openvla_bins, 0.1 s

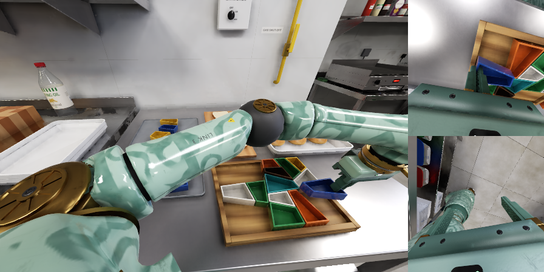R 398 283 -33, 0 83 56, 63 43 -64, 110. L 387 145 414, -3 71 70, -99 5 -9, 3. Base. Head 50 34. Camera 1304, 0 -83 -56

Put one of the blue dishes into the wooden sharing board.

128 128 128 128 128 128 255 128 129 129 128 127 128 1 128 128 128 128 128
